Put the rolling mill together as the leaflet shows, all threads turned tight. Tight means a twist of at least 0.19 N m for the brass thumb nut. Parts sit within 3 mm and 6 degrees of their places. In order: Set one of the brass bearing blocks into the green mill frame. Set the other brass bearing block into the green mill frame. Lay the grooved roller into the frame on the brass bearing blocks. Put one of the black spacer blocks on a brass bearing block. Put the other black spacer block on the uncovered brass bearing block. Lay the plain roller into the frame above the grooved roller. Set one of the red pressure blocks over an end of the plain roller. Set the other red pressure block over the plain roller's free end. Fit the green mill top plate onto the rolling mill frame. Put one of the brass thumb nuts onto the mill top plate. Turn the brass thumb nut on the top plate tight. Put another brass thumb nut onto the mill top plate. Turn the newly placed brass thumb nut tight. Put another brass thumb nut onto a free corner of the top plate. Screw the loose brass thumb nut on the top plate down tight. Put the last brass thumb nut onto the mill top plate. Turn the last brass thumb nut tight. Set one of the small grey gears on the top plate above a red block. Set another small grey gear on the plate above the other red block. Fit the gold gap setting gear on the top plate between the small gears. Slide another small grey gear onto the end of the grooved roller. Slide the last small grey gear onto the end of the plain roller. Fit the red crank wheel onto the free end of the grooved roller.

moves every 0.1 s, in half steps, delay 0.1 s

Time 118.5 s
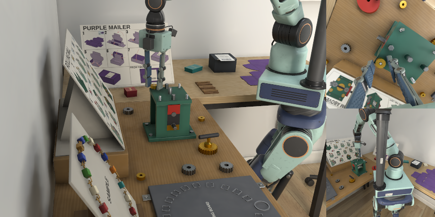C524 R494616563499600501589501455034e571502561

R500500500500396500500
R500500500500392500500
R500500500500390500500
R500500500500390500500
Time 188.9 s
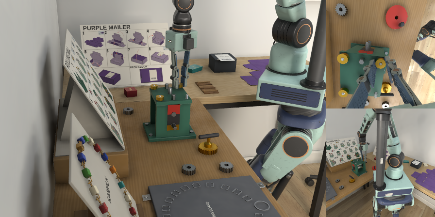C524 R516616568501600501587499549024e584491576

R499500498502610499500
R500500500502608499500
R500500500500606500500
R500502500500598500500
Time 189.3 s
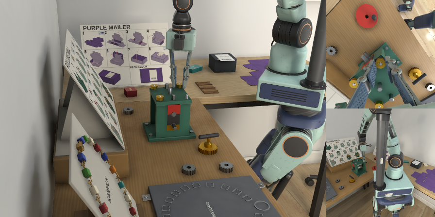C524 R516616568501600501595499469024e585492571

R500500500500572500500
R500500500500536500500
hold
hold
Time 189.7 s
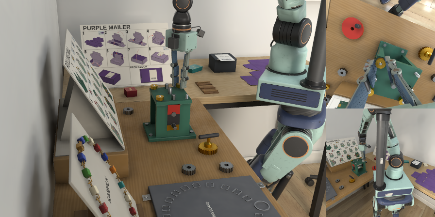C524 R516616568501600500573500432024e586492568

R500500500500500500510
hold
hold
hold
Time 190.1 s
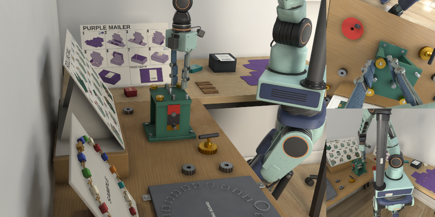C524 R516616568501600500573500432034e586492568

R500500500500492500500
R500500500500460500500
R500500500500424500500
R498500501500404500500
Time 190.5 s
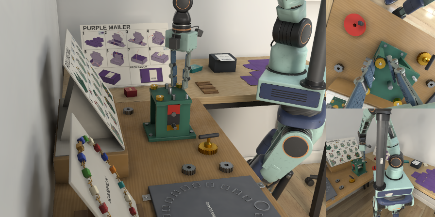C524 R516616568501600500586500449034e586492569

R500500500500396500500
R500500500500392500500
R500500500500390500500
R500500500500390500500
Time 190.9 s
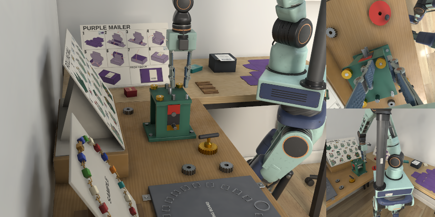C524 R516616568501600501597499525034e585491573

R500500500500392500500
R500500500500394500500
R500500500500390500500
R500500500500392500500
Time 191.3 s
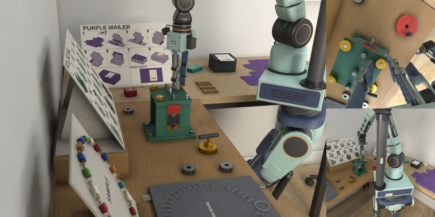C524 R516616568500600501547499588034e584491578

R500500500500392500500e500498511
R500500500500392500500
R500500500500392500500
R501500502500392500500
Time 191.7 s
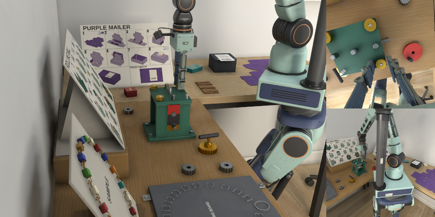C524 R516616568499600501467499594034e584490581

R501500502500392500500
R500500500500390500500
R500500500500392500500
R500500500500392500500
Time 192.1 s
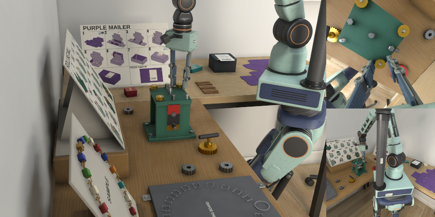C524 R516616568499600500408500540034e583490585

R500500500502390499500
R500500500502394499500
R500500500499394498500
R500500500499392498500
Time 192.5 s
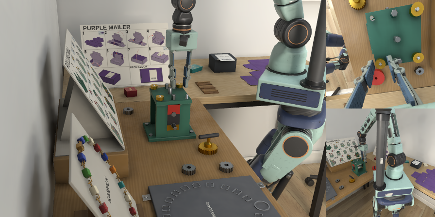C524 R516616568500600500408500461034e582490589

R500500500500392500500
R500500500500398500500e497500510
R500500500500410500500
R499500498500446500500
